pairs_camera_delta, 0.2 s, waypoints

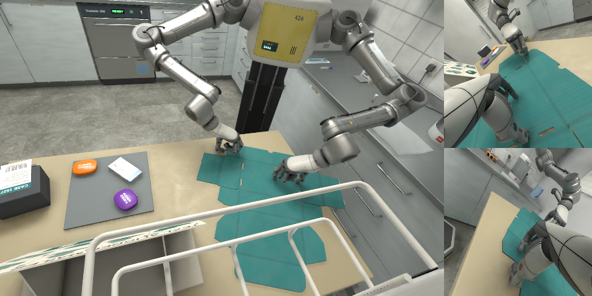R 27 15 937, 1 75 66, 99 8 -11, 16, tips 16 28 122, 18 73 123, 7 47 80, -11 43 72. L 242 116 861, -13 69 72, 99 13 5, 46, tips 12 -8 133, 16 -93 134, 7 -47 81, -11 -43 71. Base. Camera 686, 12 -69 -72

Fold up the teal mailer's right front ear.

R: position x=+7 y=+3 z=+0 rotation rx=+0.1 ry=+0.1 rz=-0.1 grip=+1 thumb thumb_x=+0 thumb_y=+0 thumb_z=+0 index index_x=+0 index_y=-1 index_z=+0 middle middle_x=+0 middle_y=+0 middle_z=+0 ring ring_x=-1 ring_y=+0 ring_z=+0 | L: position x=-1 y=+10 z=+12 rotation rx=+0.4 ry=+0.2 rz=-0.1 grip=-2 thumb thumb_x=+1 thumb_y=-4 thumb_z=+0 index index_x=-1 index_y=-4 index_z=+0 middle middle_x=+0 middle_y=+1 middle_z=+0 ring ring_x=+0 ring_y=+0 ring_z=+1 | base forward=+0 left=+0 turn_left=+0.0
